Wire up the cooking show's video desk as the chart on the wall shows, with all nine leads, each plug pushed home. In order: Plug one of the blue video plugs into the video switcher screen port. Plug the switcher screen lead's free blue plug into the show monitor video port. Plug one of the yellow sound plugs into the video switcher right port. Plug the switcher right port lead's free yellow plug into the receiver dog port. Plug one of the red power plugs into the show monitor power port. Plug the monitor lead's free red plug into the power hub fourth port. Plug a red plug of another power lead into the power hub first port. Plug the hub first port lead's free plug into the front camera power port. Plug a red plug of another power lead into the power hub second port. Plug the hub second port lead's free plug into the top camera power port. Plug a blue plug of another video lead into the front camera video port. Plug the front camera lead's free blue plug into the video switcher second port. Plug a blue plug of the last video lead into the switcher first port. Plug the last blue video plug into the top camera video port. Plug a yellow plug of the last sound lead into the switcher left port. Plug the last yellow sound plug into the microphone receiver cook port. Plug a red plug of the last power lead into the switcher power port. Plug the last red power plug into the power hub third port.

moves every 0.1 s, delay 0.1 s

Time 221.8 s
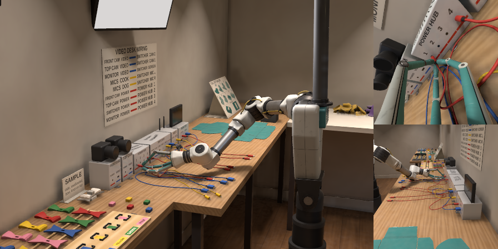C513 R450667775407529522528596494005t500489699i507505701m494504701e586601797

Rt500500501i499496498
Ri497493497m502496498
Ri495491497m504496498
Ri494490497m506497498
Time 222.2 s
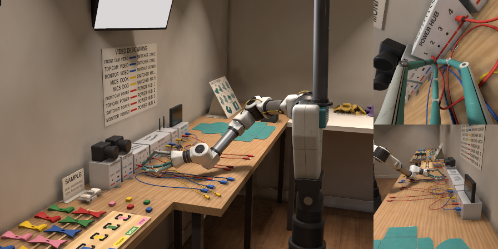C513 R450667774407529522528596494007t500488700i508505700m492503699e585601797

Rt500504499m507498498
Rt500506498i494492497m508500499
Rt500509497i493494497m508502499
hold
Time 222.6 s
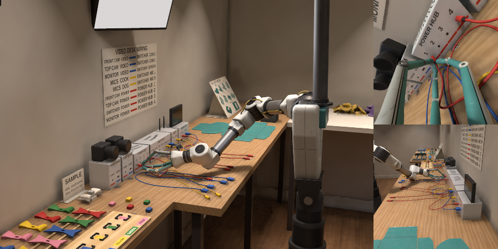C513 R450667775407528522528596494006t500487700i508503700m494502699e585601797

hold
R499498499
hold
hold
R499497499t500499500m499497499
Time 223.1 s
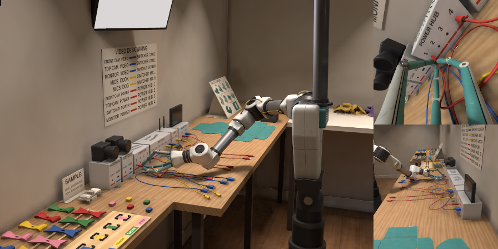C513 R450667775407529522528596494005t500489699i509505700m495505700e585601797

R499495498m498496499
R498494498m498495498
R498494498t500504500i494494498m501497499
R496495499t500507499i496496498m503499499
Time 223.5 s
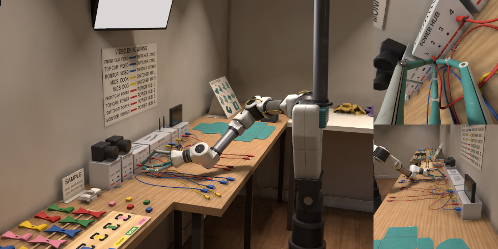C513 R450666774407529522528596494007t500486700i506503699m492501699e585600797

R495496500t500510498m506502500
hold
hold
Rt500499499m503498499
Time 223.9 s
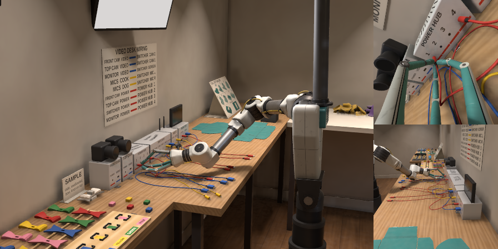C513 R449665774407529522528596494006t500490700i506506699m493505700e585600797

Rt500498499m504496499
Rt500497499m506495498
Rt500500499m508496498
R497497500500500501500t500503499m509497498
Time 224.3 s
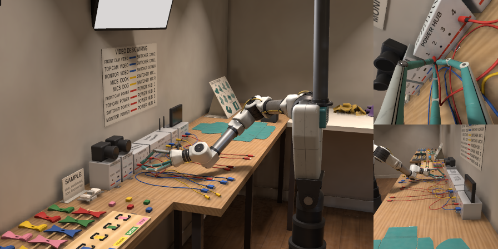C513 R449666774407529522528596494006t500487699i506504699m493502700e585600797

Rt500506500m510499498
Rt500494499i514508500m490507499
Rt500489499i511507498m490506497
Rt500487499i511506497m489504497
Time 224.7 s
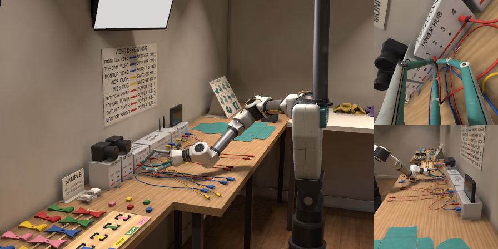C513 R449665774406528521528596494008t500487699i509506698m493504699e585600797

Rt500497500i505503500m492504500
Rt500503501i501500502m497502502
Rt500505501i498499503m500501503
hold
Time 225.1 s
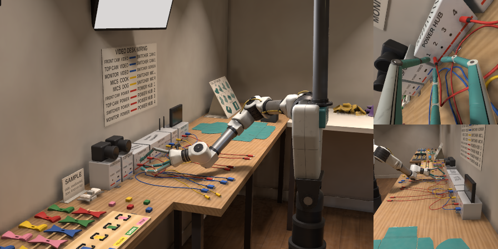C513 R448665774406528521527596494032t500477699i520512698m481510698e585600797

Ri498499501
Rm501500500
hold
hold
R505500495500508502500
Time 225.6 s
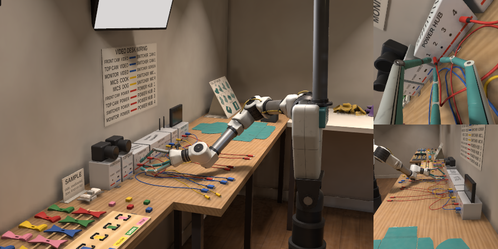C513 R448665774406528521527596494027t500480699i517510700m482510700e585600797

R508501492501514504500
R509502491501514504500
hold
hold
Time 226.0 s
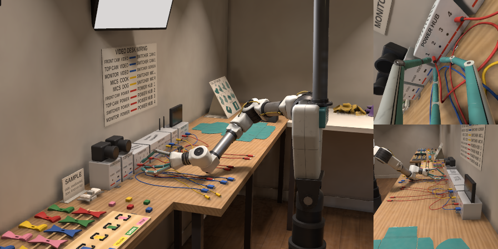C513 R450666774409525533523597492027t500480699i517510700m483510700e582603794

hold
hold
hold
Rt500516499i477486491m524487491
Ri477486490m524487490
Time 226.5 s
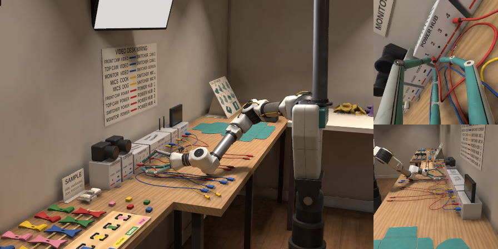C513 R451666774409524534523597491027t500480699i517510700m483510700e581604794

Rt500514498i478487489m522487489
Rt500516496i477488487m523488487
Rt500521494i477488488
Rt500523492m522489488
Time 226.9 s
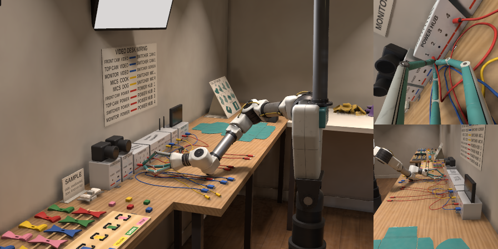C513 R451666774409524534522597492001t500490700i505502695m495502695e581604794

Rt500526489m522488488
Rt500527488
Rt500527488i478487488
hold
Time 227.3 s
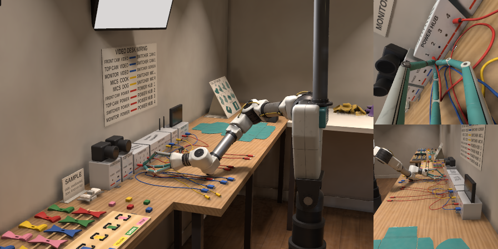C513 R451666774409524534522597492000t500494699i505504695m495504695e581604794

hold
R498499500e497497499
R496499501
R495498502
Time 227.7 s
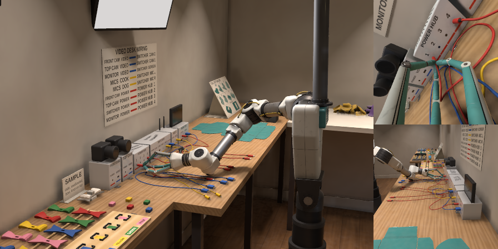C513 R451666774409524534522597492000t500494699i505505696m495504695e581604794

R493497503
hold
Rt500505499
Rt500508498
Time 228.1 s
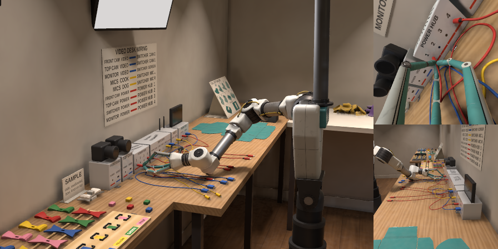C513 R451666774409524534523597492000t500496698i506506695m496506695e580603793

Rt500511497
Rt500518494i477487489m521487489
Rt500523491
R495499502t500526489
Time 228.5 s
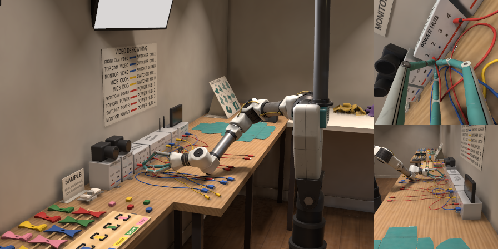C513 R450665774409524534523597492000t500493700i506504695m496504695e580603793

R495500502
R494500502
R493500503
R492499503
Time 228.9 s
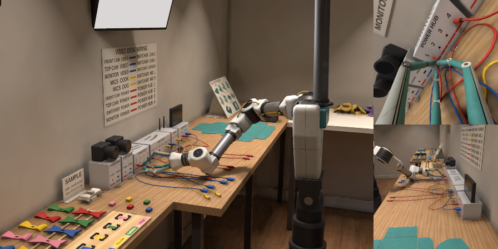C513 R450666774409524534523597492000t500495699i506506695m496506695e580603793

R490498504
R489498505
R488498506t500504499
R487499506t500506499
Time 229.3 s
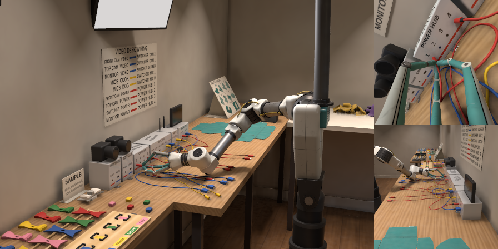C513 R449665774409524534523597492001t500496698i506507695m496506695e579603793

Rt500509498
R489498506500501500500t500515496
R492499505t500520494
R494499504t500521493
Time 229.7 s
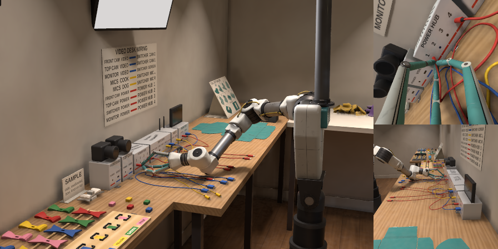C513 R449666774409524534523597492001t500493699i505505695m496505695e579604793

R496500503
R497500503
hold
hold
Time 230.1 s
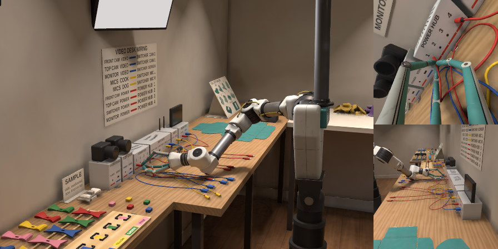C513 R449665774409524534523597491001t500494699i505505695m496505695e580604793

R496500502
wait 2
Rt500486499i512507499m487507499
Rt500489498i510506497m490506497
Rt500491497i510505497m490506497
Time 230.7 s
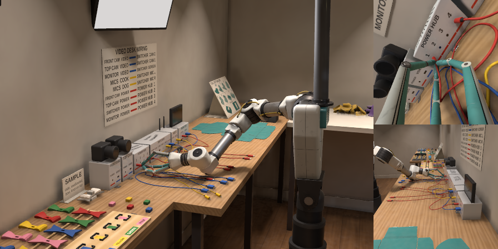C513 R449666774409524534523597491002t500492699i505505694m495505694e580604793

Rt500484500i509504502m491505502
Rt500479502i504501505m496501505
Rt500480503i500499505m500498505
Ri498498504m502498504
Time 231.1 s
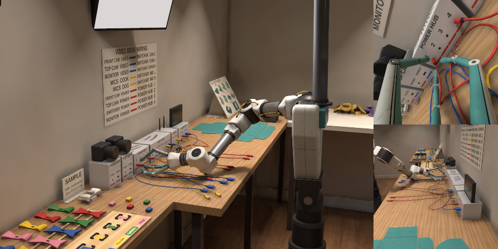C513 R448666775409524535523597491038t500470698i519512695m481513695e579604793

hold
Rm500499502
hold
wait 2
R506489497499502496500
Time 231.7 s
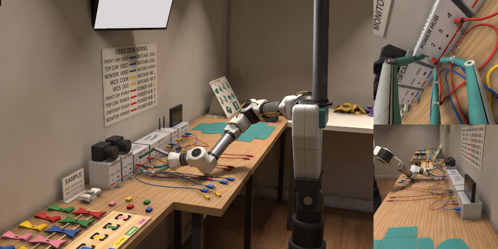C513 R448666775409524535523597491041t500460700i517510699m483510700e579604793

R512479494496505492500
R519468490491513484500
R524463487487521477500
R527464483483529472500
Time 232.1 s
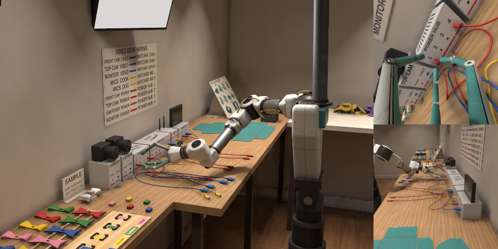C513 R452660774415535540531594483041t500460700i517510699m483510700e580599794

R531469481479537470500
R535475480475544471500
R537481481473549475500
R538486482473553481500
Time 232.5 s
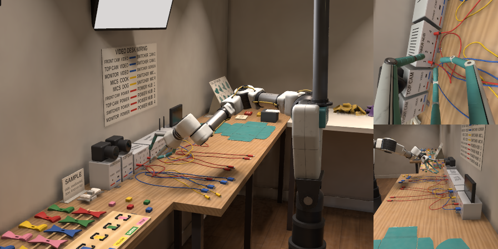C513 R464652771451568555543573447041t500460700i517510699m483510700e570586789

R538490484474556487500e474495477
R539494486475557492500e484490485
R540497488477558497500e494483494
R541499489479559500500e505488504
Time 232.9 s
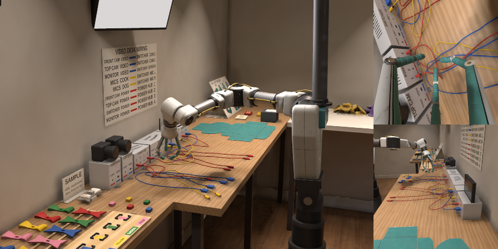C513 R479651766494588547507548412041t500460700i517510699m483510700e561582781

R542501490481560504500e514496513
R543504491483560506500e525505522
R544505491486561508500e536509529
R545507491489561509500e541511531
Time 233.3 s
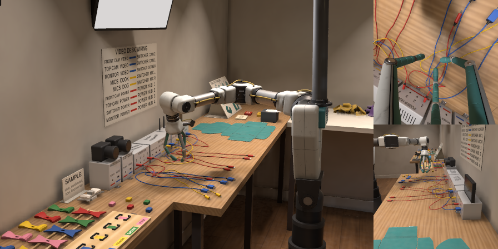C513 R493653761514596524447528420041t500460700i517510699m483510700e564579785

R545509490491561510500e547511532
R544510490494561511500e551511531
R544512489496562510500e554511529
R543516489498560509500
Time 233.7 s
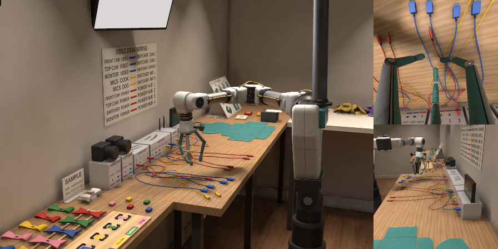C513 R508656758512599505405513471041t500460700i517510699m483510700e579582795

R540520489499556508500
R533523489500547506500
R523524492500534504500
R514521494500522502500
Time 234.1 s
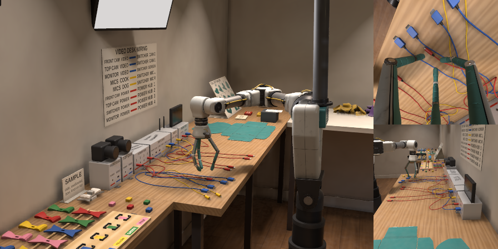C513 R519663754504600499404504529041t500460700i517510699m483510700e594587802

hold
R503506498
hold
hold
